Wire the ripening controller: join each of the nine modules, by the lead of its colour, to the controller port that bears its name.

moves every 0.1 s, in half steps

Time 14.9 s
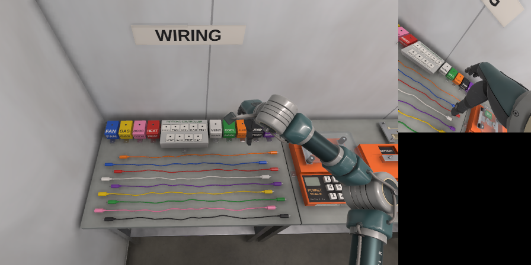C558 R543655355500600500490501600096t515488623i521606624m504606625r487607622l472604602e612641295

R498498496
R498494496
R497480499e500484500
R497464499e500466500
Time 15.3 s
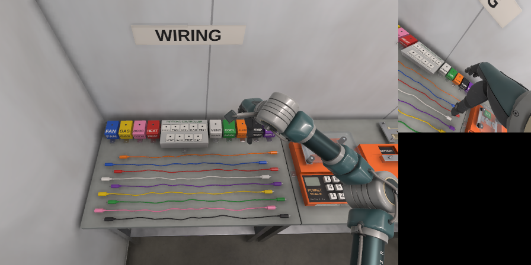C558 R544652355500600499490501600096t515488623i521606624m504606625r487607622l472604602e612640295

R497448497e498454501
R498446496e498454501
R498450496e500454500
R498454496e500456500
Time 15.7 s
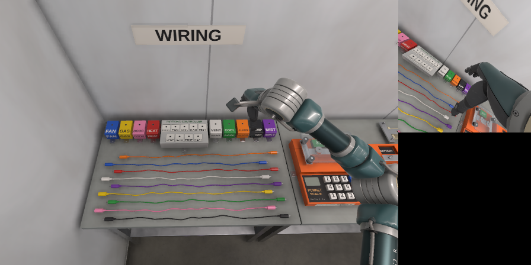C558 R543642355500600499490501600096t515488623i521606624m504606625r487607622l472604602e611629296

R497460497e500460500
R497472499e504468500
R497488499
hold
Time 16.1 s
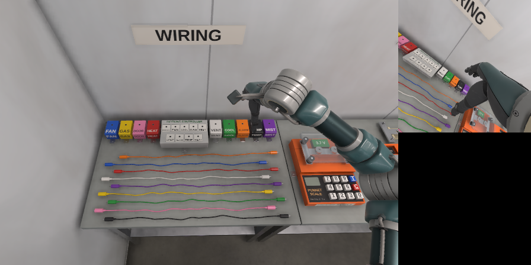C558 R543637355500600499490501600096t515488623i521606624m504606625r487607622l472604602e612622295

hold
hold
hold
B500501500
R498498496 B502507499
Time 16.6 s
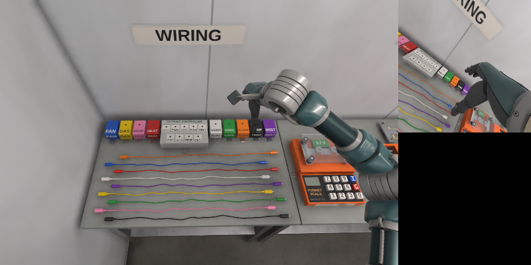C558 R543637355500600499490501600096t515488623i521606624m504606625r487607622l472604602e612623295

B506517497
B511529495
B514539494
B517548493
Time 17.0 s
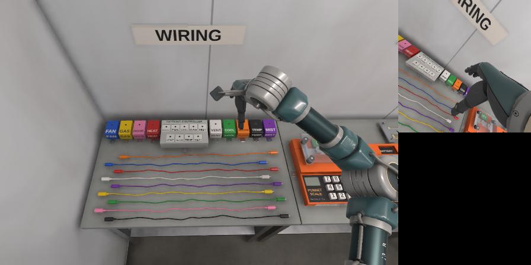C558 R532637359500600499492501600096t515488623i521606624m504606625r487607622l472604602e601623297

B520555491
B522560490
B523563490
B523564490
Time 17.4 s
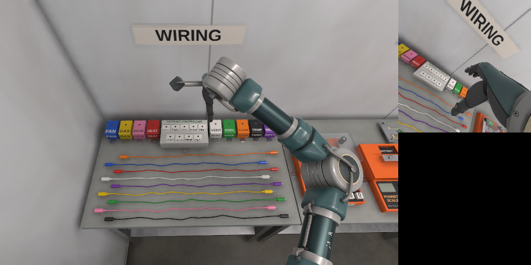C558 R510637365500600499495501600096t515488623i521606624m504606625r487607622l472604602e579623302

R498498496 B522563490
B521561490
B520556491
B518550492
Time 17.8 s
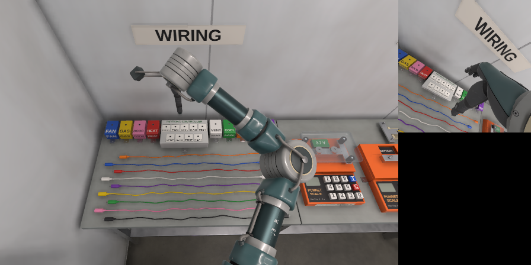C558 R489637372500600499498501600096t515488623i521606624m504606625r487607622l472604602e556623307

B515542493
B512533494
B508522496
B504511498
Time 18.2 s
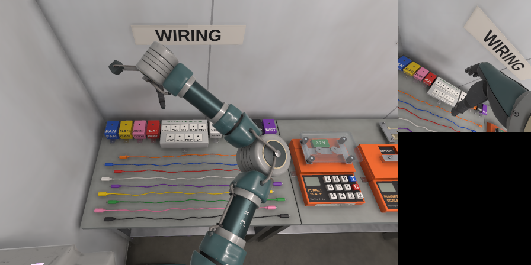C558 R478637377500600499499501600096t515488623i521606624m504606625r487607622l472604602e543623311

hold
hold
hold
hold
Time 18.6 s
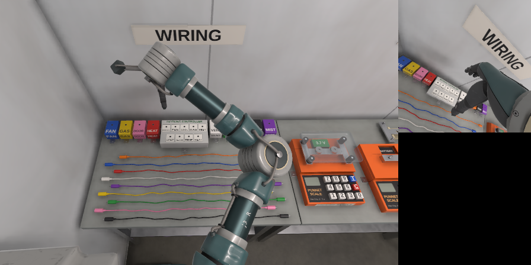C558 R480637376500600499499501600096t515488623i521606624m504606625r487607622l472604602e542623311

hold
hold
hold
hold
hold
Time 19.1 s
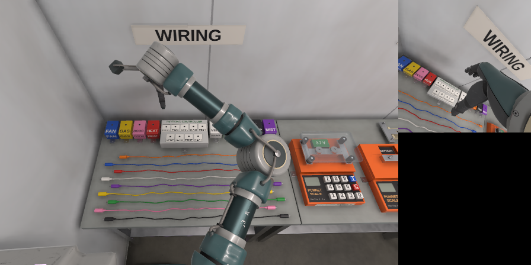C558 R479637376500600499499501600096t515488623i521606624m504606625r487607622l472604602e542623311

Rm500498500
Ri498500500m500481499r500489501l500498501
Ri496500500m500456485r500458494l502476507
Ri495500500m502445462r502437467l506446496
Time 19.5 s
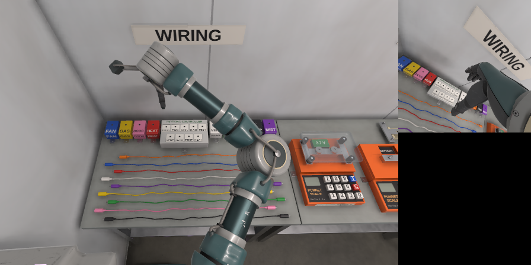C558 R479637376500600499499501600085t515488623i518605624m504571617r487575620l473588608e542623311

Rm502460457r503451448l507440468
Ri498500500m502484470l505463455
Rl501490466
Rm500499494l500500486
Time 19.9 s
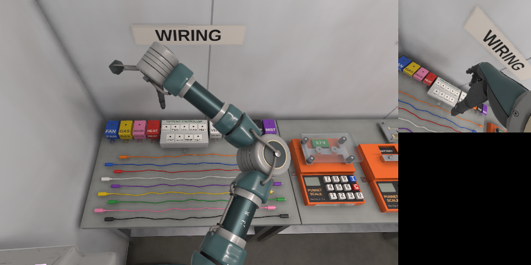C558 R479637376500600499499501600072t515488623i515605624m506544578r490540571l478538564e542623311

Rm500500495r500500495l500501494
R497500497
R492502497499500503500
R483506496499502509500
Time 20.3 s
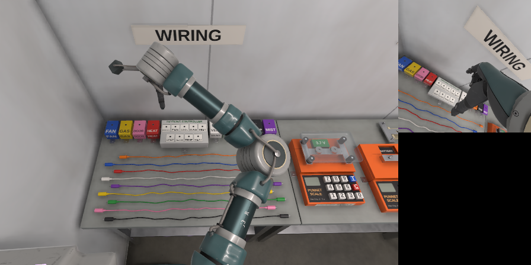C558 R478637376500600499499501600072t515488623i515606624m506544574r490540566l479539560e542623311

R474508495498504516500
R465512495496504521500e502508499
R458514491492506529500e504508498
R451516490490508534500e501518502
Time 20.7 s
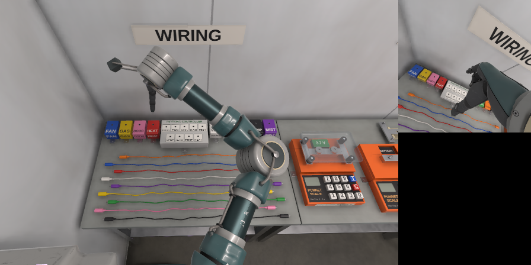C558 R470640375481598496503505600072t515488623i515606624m506544574r490540566l479539560e542625311

R443516487486510540500e499522503
R435518483482512546500e499528503
R429516479478516552500e501532502
R426510476473518556500e501530502
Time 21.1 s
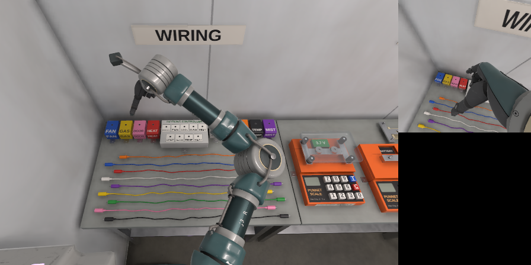C558 R455643372448584487509521597072t515488623i515606624m506544574r490540566l479539560e541630312

R424506473467520561500e500532500
R426500472459522564500e503538497
R428490471450526568500e501540497
R431486470443528571500e499540498
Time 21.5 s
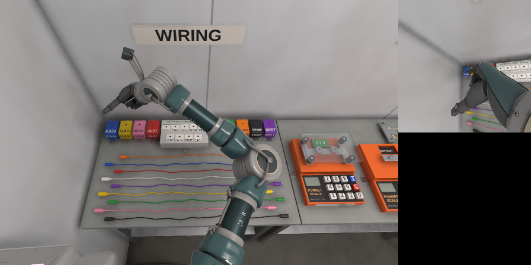C558 R438641366413544479507554584072t515488623i515606624m506544574r490540566l479539560e541637312

R437482474435528572500e502546495
R448472478427528571500e501544493
R456472483419528570500e498542494
R466472490412528571500e501546491
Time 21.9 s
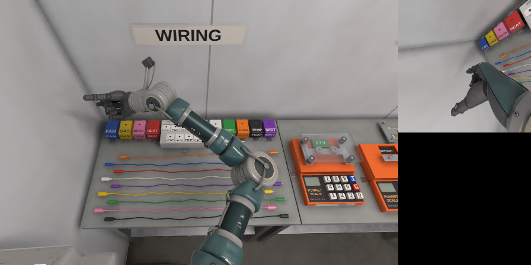C558 R427633363401485492483588544072t515488623i515606624m506544574r490540566l479539560e541645311

R478472498406526571500e500548489
R490476506400524571500e499550487
R497480514391520573500e498552486
R504478520384516580500e495550487
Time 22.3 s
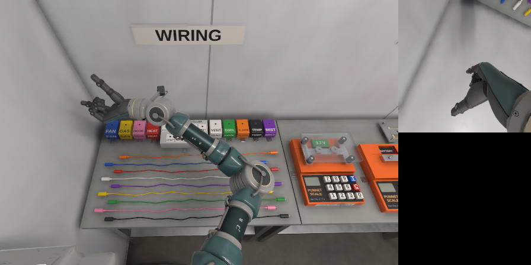C558 R426627367423447536439577484072t515488623i515606624m506544574r490540566l479539560e541655308

R514472529377512589500e489556485
R525480540375510595500e485558485
R532498547375508595500
R536524552376508592500
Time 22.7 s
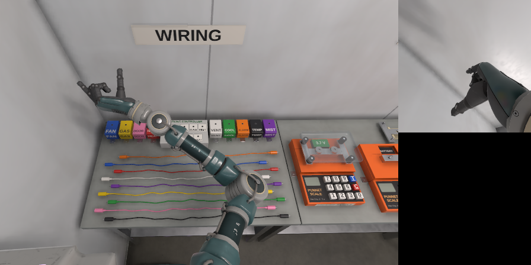C558 R434625378462466586411489456072t515488623i515606624m506544574r490540566l479539560e539665305

R537550548379508589500
R535574542381508583500
R528592532384508580500
R520604518388508574500e484546476
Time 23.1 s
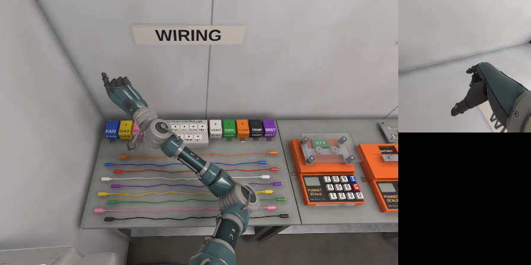C558 R441644387470528591440420505072t515488623i515606624m506544574r490540566l479539560e535677301

R513612499392510568500e488538477
R507612486398512561500e488536477
R500610474404512555500e486536477
R494602464411512547500e487532479
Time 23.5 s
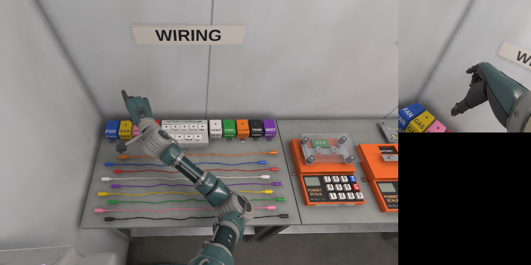C558 R442669382454568557479429567072t515488623i515606624m506544574r490540566l479539560e533685296

R493592455417512540500e490526480
R491582452425512533500e491522482
R490570450433510527500e491520484
R488558451442508522500e492518486
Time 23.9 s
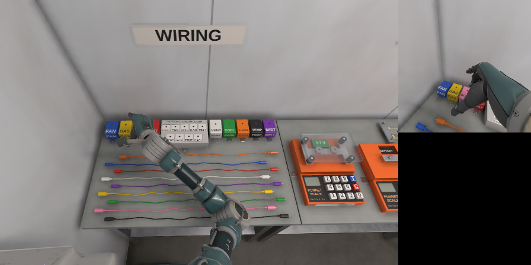C558 R440687371439576522498471596072t515488623i515606624m506544574r490540566l479539560e530690291

R491546456451508518500e495514489
R493536462462506513500
R493528468471504508500
R495518476478502505500
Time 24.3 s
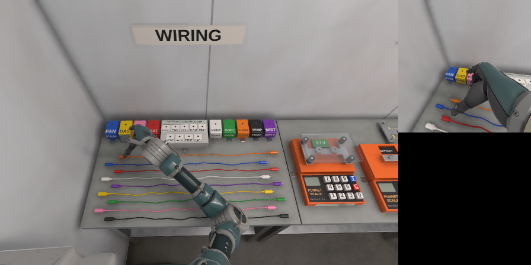C558 R438694363432574505504497600072t515488623i515606624m506544574r490540566l479539560e529693289

R497508486488502503500
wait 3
R497500499
hold
R497500497
